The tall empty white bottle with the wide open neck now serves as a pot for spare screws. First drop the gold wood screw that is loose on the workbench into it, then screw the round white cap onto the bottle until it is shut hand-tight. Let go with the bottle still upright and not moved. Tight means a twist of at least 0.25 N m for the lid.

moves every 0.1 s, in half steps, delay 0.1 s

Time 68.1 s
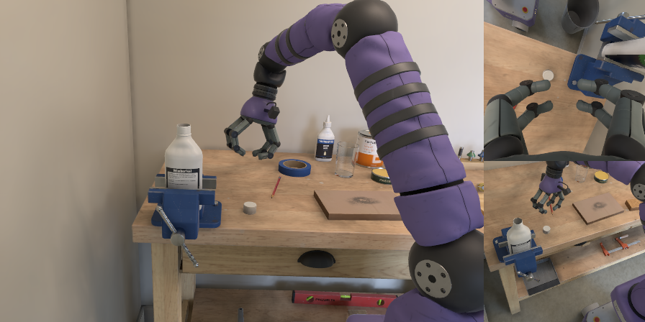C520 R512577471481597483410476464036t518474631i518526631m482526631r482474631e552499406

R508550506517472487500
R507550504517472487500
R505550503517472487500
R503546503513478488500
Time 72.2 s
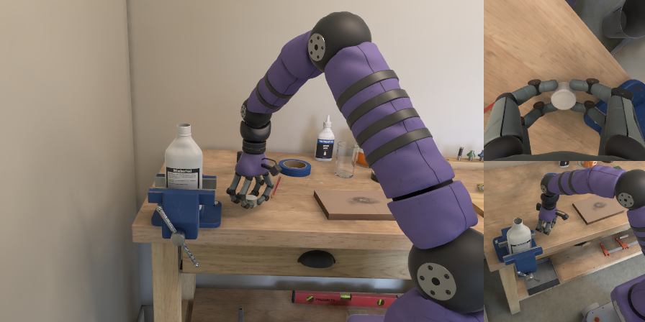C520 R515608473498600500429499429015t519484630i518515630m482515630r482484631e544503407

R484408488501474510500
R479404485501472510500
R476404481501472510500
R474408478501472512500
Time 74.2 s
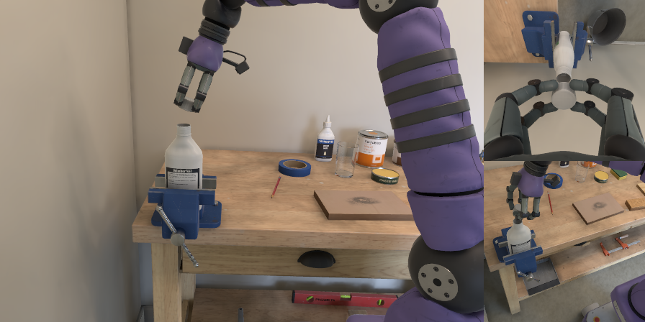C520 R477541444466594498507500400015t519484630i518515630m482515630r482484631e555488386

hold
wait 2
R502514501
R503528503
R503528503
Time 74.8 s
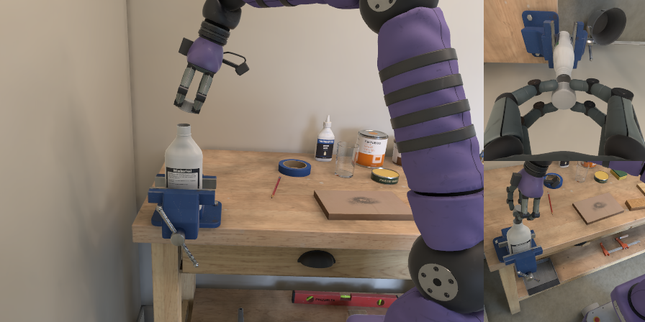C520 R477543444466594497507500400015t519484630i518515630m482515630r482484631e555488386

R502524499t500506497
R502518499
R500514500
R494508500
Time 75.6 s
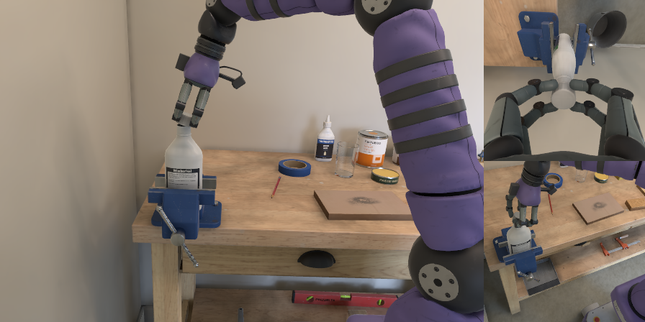C520 R476549444471596497508499400015t519484630i518515630m482514630r482484631e553490387

R498504501504500470500i501486492m501489494r501516489
R500504500503500472500
R502506499502500475500
R502506499500500485500
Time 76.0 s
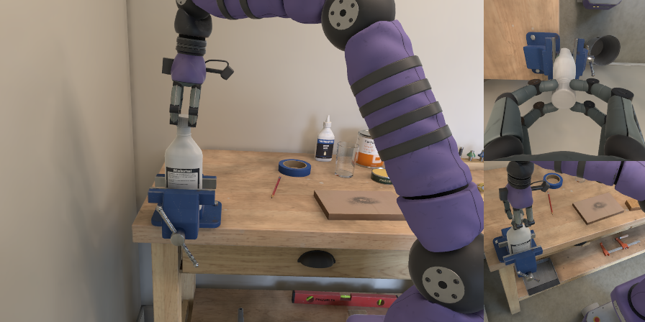C520 R476551444493600499507500400015t519484630i518515630m482514630r482484630e543495391

R500502500
hold
hold
hold
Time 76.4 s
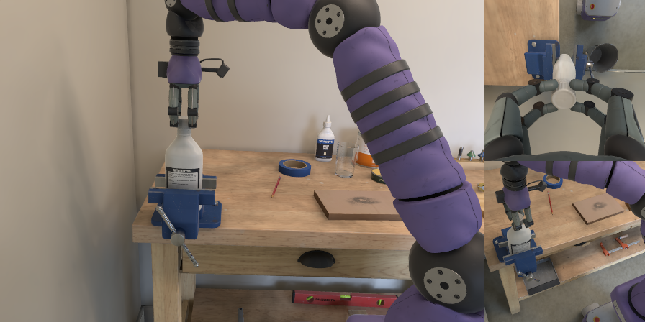C520 R476551444500600499507499400015t519484630i518515631m482514630r482484630e540497392

hold
hold
R500506500
R502512499
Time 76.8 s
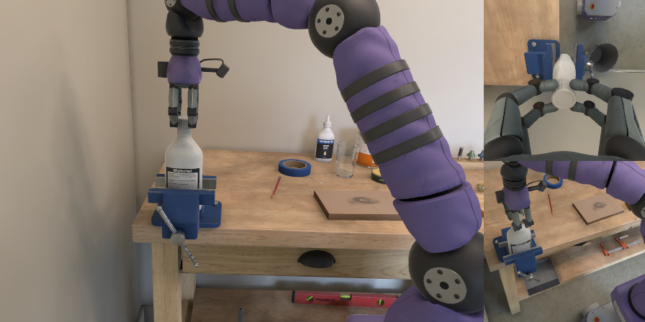C520 R476551444500600499507499400015t519484630i518515631m482514630r482484630e540497392

R500512500
R500510500500504500500
R500506500500526500500
R500502500500552500500
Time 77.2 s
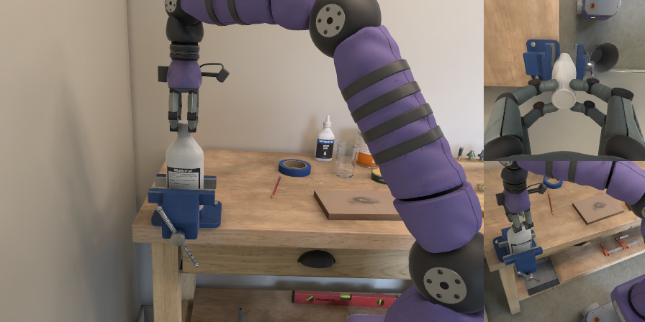C520 R476554444500600499506499400015t519484630i518515631m482514630r482484630e540497392

R500502500499578498500
R499502498499596498500
R500502500500602500500i501485491m501488494r501516490
R500502500500602500500
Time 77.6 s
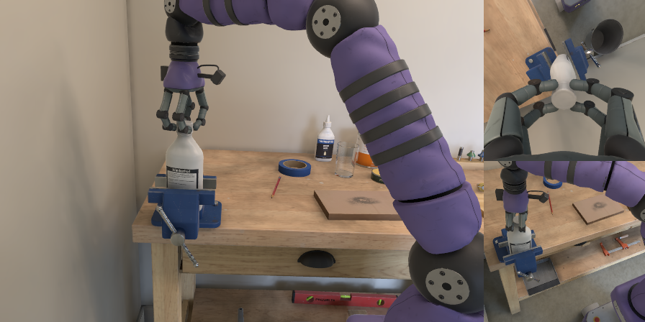C520 R476554444500600499453500412015t519484630i518515631m482514630r482484630e539497390

R498502501500602500500
R498502499500604500500
R498502499500604500500
R498502501500602500500
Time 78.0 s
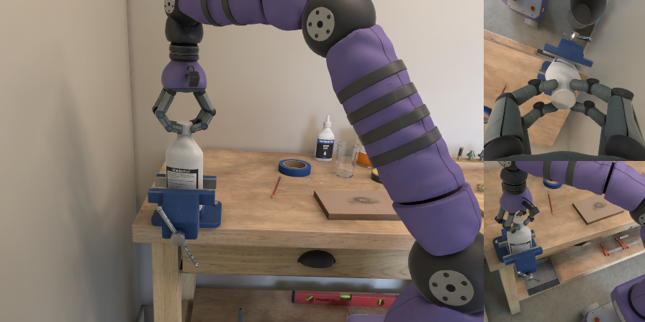C520 R476554444500600500404500472015t519484630i518515631m482514630r482484630e537497388

R498502501500602500500t499506498i501485491m501489494r501516490
R500502500500602500500i501485491m501489494r501516490
R500502500500602500500i501485491m501488494r501516490
R499502502500604500500i501485491m501488494r501516490
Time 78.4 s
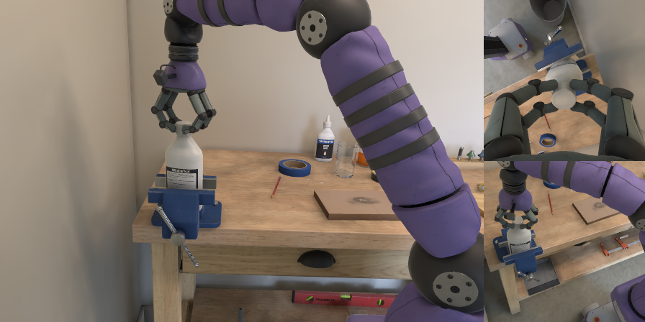C520 R476554444500600500412500548015t519484630i518515631m482515630r482484630e534497385

R499502502500602500500i501485491m501488494r501516490e481504484
R500502500500602500500i501485490m501488494r501516490
R500502500502602499500i501485490m501488494r501516490
R501502502502602499500i501485490m501488494r501516490
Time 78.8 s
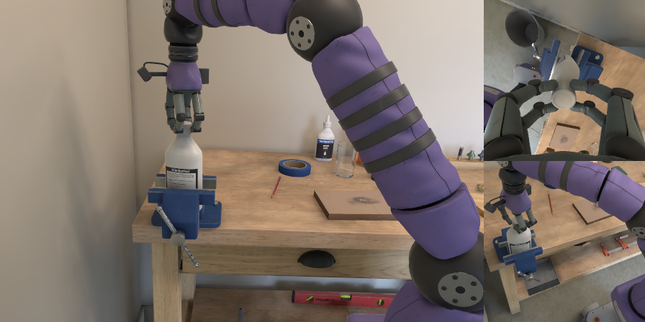C520 R475554444500600500472500596015t519484630i518515631m482515630r482484630e531498383

R501502502500602500500i501485490m501488494r501516490
R501502502500604500500i501485490m501488494r501516490
R501502502500604500500i501485490m501488494r501516490
R502502501500602500500i501485490m501488494r501516490
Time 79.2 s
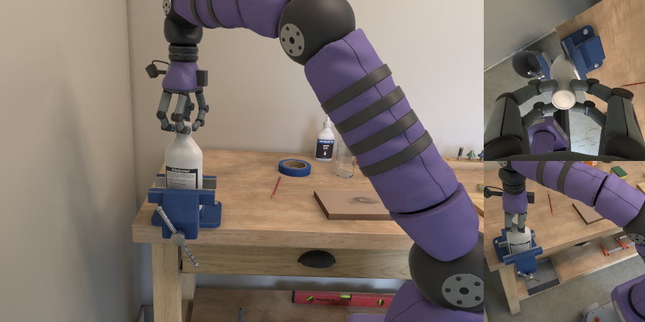C520 R476554445500600500549500587015t519484630i518515631m482515630r482484630e528499380

R502502501500602500500i501485490m501488494r501516490
R502502499500600500500i501485490m501488494r501516490
R500502500499582498500i501485490m501488494r501516490
R500502500499562498500i501485490m501488494r501516490
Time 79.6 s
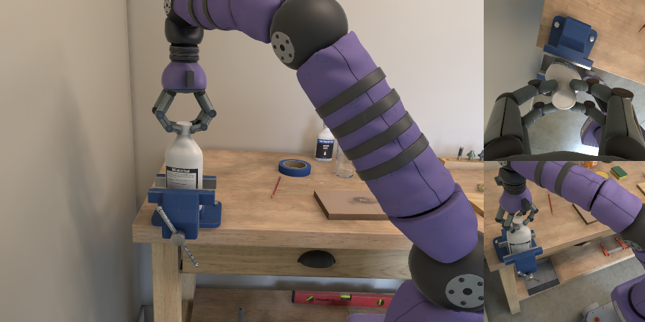C520 R476554445500600500596500527015t519484630i518515631m482515630r482484630e525501378

R501502502502534499500i501485490m501488494r501516490
R501502502500512500500i501485491m501487494r501516491
Ri501485491m501487494r501516491
Ri501485491m501487494r501516491
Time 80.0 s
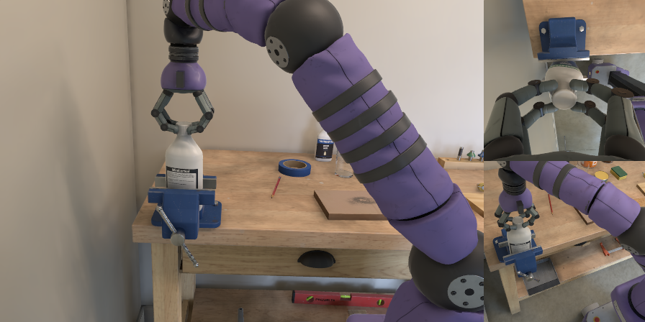C520 R476554444500600500600500499015t518484631i518515631m482515630r482484630e523502377

Ri501485491m501487494r501516491
R501502502500508500500i501485491m501487494r501516491
R501502502500516500500i501485491m501487494r501516491
Ri501485491m501487494r501516491
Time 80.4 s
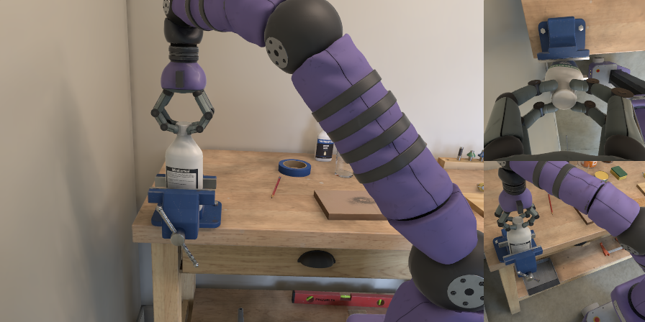C520 R476554444500600500600500496015t518484631i518515631m482515630r482484630e523502377

Ri501485491m501487494r501516491
Ri501485490m501487494r501516491
Ri501485490m501487494r501516491
Rt500505497i501488493m501490495r501512493
Rt500502499i500496498m500496499r500504498
Rt500499500i500501500m500501500r500499500
Rt500498500
Rt500497500i500503500m500502500r500498500
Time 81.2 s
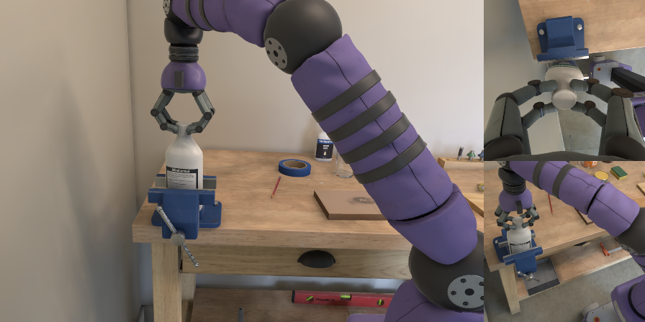C520 R476554444500600500600500493016t518483631i518515631m482516630r482484630e523502377

R502500501500502500500t500497500i500503500m500503500r500497500
Rt500495500i500507500m500506500r500494500
R500500500
Ri500504500r500497501
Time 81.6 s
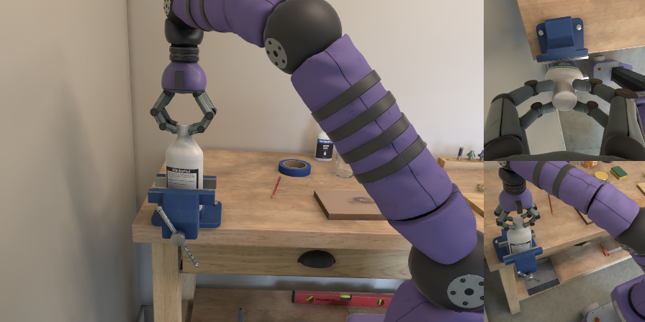C520 R476555445500600500600500492026t518479631i518520631m482520630r482479630e523502377

Ri500501500
R500496500t500499500i500501500m500502500r500498501
R500488500t500494500i500507500m500507500r500493500
R502476499t500492500i500508500m500508500r500492500
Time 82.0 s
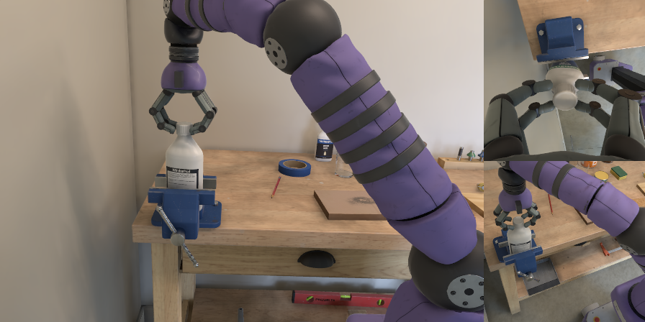C520 R476554445500600500600500492031t518477631i518523631m482523631r482477631e523502377

R502458499
R500442500
R500436500
R500438500m500501500
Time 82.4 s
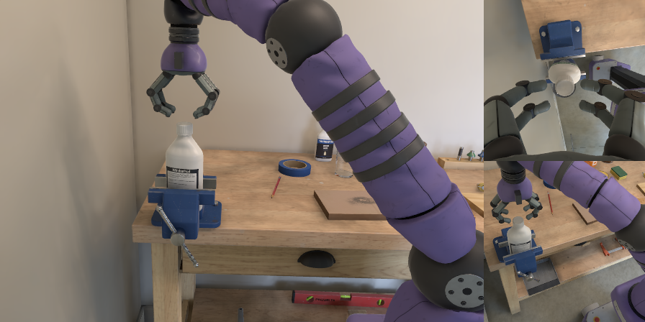C520 R476544445500600500600500492045t518469631i518530631m482530631r482470631e524502380

R500448500
R500464500
R500480500
hold
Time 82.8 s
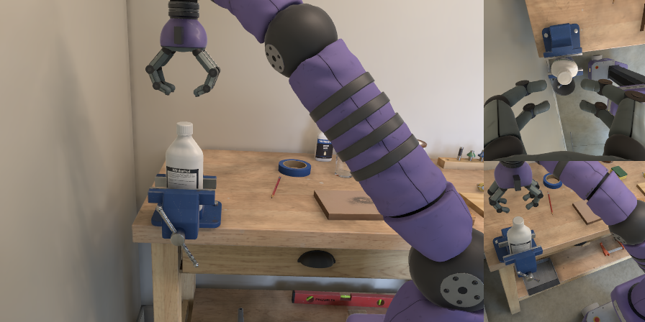C520 R476534445500600500600500492046t518469631i518531631m482531631r482469631e524504385

hold
hold
hold
hold
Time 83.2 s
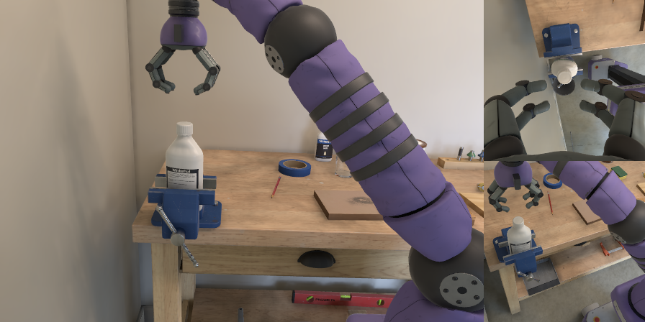C520 R476533445500600500600500492046t518469631i518531631m482531631r482469631e524504386

hold
hold
hold
hold
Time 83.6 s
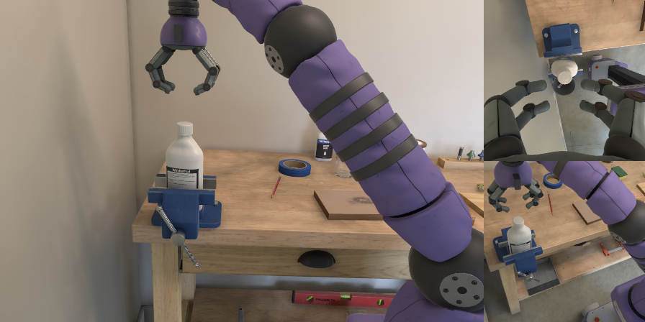C520 R476534445500600500600500492046t518469631i518531631m482531631r482469631e524504386

done
